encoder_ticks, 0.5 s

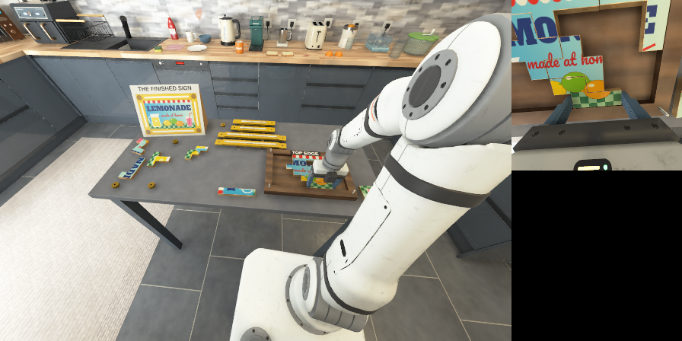R joints 6 11 132 0 38 -10, 425 -37 32, 0 0 -100, 7 -100 0, 88. Torso joints 448. Base. Head 9 50. Camera -1 162 594, 63 10 -77, 15 -99 0
2114,2168,3546,2047,2479,1936,88,448,0,0,2048,2148,2622

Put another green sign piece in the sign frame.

2114,2168,3545,2048,2479,1935,103,448,0,0,2048,2148,2622
